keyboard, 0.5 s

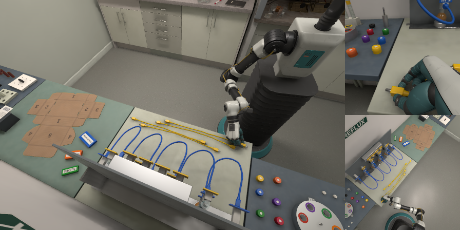R 368 842 371, 53 74 -41, -52 -10 -85, 2, tips 16 34 123, 16 59 124, 7 44 69, -10 40 61, -21 40 55. Base. Camera 1679, -3 82 57, 100 4 0

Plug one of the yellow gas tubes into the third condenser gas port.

> a9 r84 s6 k1 e3 j1 x2 thumb -2 -14 7 index -4 14 8 middle 0 0 -4 ring 0 1 -3 little -1 1 -3
